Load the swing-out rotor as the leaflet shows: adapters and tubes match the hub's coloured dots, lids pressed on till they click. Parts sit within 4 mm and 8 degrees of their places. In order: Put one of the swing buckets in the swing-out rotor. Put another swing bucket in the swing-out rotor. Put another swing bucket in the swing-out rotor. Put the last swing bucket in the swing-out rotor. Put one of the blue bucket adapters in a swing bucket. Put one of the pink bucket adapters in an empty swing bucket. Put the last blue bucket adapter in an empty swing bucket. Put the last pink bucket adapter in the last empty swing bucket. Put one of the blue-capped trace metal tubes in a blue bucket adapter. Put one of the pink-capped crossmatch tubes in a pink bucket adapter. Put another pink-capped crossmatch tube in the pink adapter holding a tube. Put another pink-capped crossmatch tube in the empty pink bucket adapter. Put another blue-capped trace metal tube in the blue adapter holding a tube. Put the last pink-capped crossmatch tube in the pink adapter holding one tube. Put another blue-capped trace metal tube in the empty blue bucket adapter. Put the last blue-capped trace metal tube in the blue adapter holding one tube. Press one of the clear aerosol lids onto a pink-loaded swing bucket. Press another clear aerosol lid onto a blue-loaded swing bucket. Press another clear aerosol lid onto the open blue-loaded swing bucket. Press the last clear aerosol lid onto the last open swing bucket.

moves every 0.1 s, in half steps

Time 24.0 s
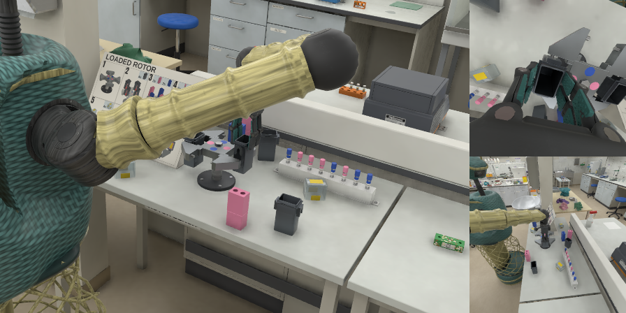C528 R519683616500600500414500551045e546584506

R498550499
R498538499
R498526499
R498516499
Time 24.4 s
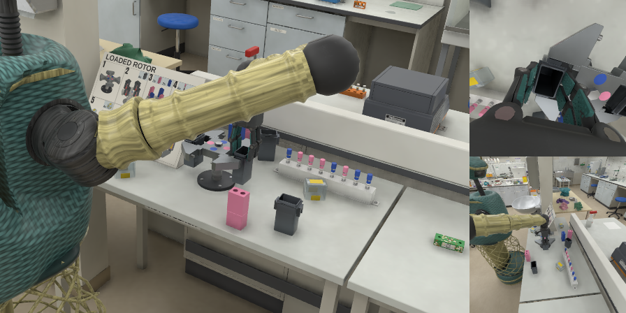C528 R519690616500600500414500551045e548588508

hold
hold
R497502501500498500510
R497500501500498500509
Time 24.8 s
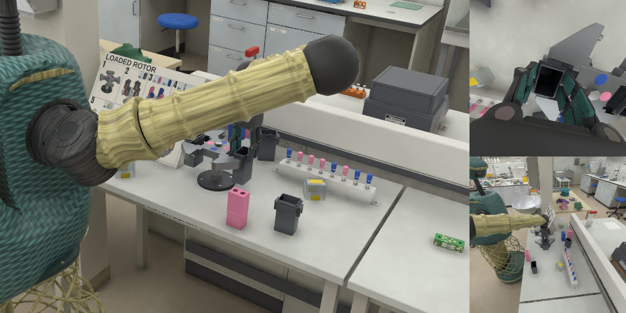C528 R519691616501600500414500551053e548588508

hold
R500496500
hold
hold
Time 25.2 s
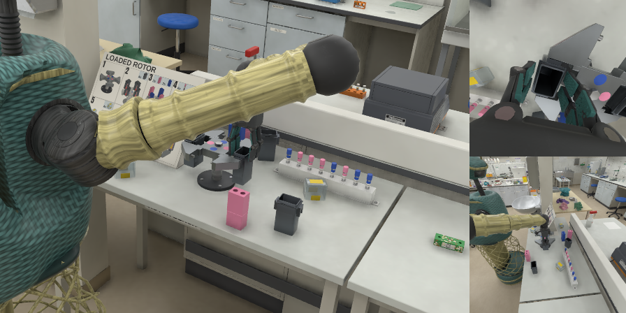C528 R519690616500600500414500550054e548588508

hold
hold
R499482502
R501464503499502502500
